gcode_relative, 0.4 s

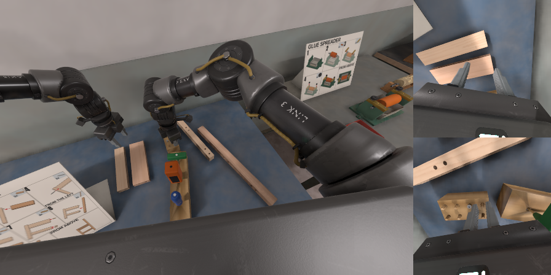R 504 89 81, 0 0 -100, -91 -41 0, 18. L 531 321 107, 0 0 -100, 96 -26 0, 53. Base. Camera 121 -10 657, 55 -8 -83, -14 -99 0

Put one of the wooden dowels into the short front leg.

T1 G91 G1 X-0.6 Y0.2 Z-8.7
